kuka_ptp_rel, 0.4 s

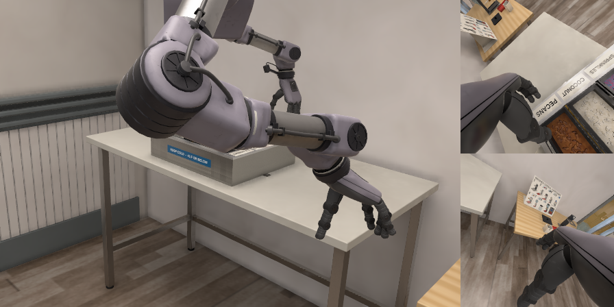R joints -38 54 127 -153 42 -157, 269 -280 1014, 0 0 -100, 97 25 0, 96, tips 15 -12 123, 26 105 124, 5 106 125, -16 106 122, -40 102 103. L joints -16 67 82 79 -66 -63, 291 655 1009, -29 35 -89, -56 69 45, 62, tips 15 -8 124, 24 -85 126, 5 -85 126, -14 -86 122, -36 -85 110. Torso joints 670. Base. Camera -24 -1075 1427, 7 95 -31, 100 -7 4

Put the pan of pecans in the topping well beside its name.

R: PTP_REL {A1 -0.02, A2 -0.08, A3 0.02, A4 -0.02, A5 0.03, A6 -0.05}
L: PTP_REL {A1 4.75, A2 -5.80, A3 9.61, A4 -9.82, A5 -7.17, A6 10.77}
L: GRIP(70.0)
L: SET_little({little_x -1.3, little_y -3.1, little_z -1.2})
